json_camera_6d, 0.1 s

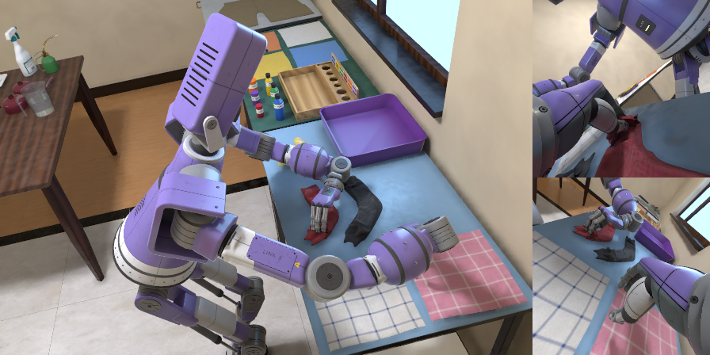R 389 213 1234, 13 74 66, -20 -63 75, 48, tips 15 15 124, 21 78 126, 4 79 125, -12 79 122. L 159 161 1436, -17 98 8, 44 1 90, 0, tips 14 -36 126, 20 -52 126, 4 -50 127, -12 -47 121. Base. Camera 1876, -13 -74 -66
{"right": {"position": [0.389, 0.213, 1.234], "rotation": [-0.971, 0.231, -0.063, -0.199, -0.631, 0.750], "gripper": 0.048, "thumb": [0.015, 0.015, 0.124], "index": [0.021, 0.078, 0.126], "middle": [0.004, 0.079, 0.125], "ring": [-0.012, 0.079, 0.122]}, "left": {"position": [0.159, 0.161, 1.436], "rotation": [-0.882, -0.189, 0.432, 0.439, 0.006, 0.898], "gripper": 0.000, "thumb": [0.014, -0.036, 0.126], "index": [0.020, -0.052, 0.126], "middle": [0.004, -0.050, 0.127], "ring": [-0.012, -0.047, 0.121]}, "base": [0.000, 0.000, 0.000]}

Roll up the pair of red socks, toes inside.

{"right": {"position": [0.389, 0.213, 1.234], "rotation": [-0.971, 0.231, -0.063, -0.199, -0.631, 0.750], "gripper": 0.048, "thumb": [0.015, 0.015, 0.124], "index": [0.021, 0.078, 0.126], "middle": [0.004, 0.079, 0.125], "ring": [-0.012, 0.079, 0.122]}, "left": {"position": [0.161, 0.160, 1.438], "rotation": [-0.882, -0.190, 0.432, 0.435, 0.026, 0.900], "gripper": 0.000, "thumb": [0.017, -0.053, 0.120], "index": [0.020, -0.042, 0.123], "middle": [0.004, -0.043, 0.124], "ring": [-0.012, -0.047, 0.121]}, "base": [0.000, 0.000, 0.000]}
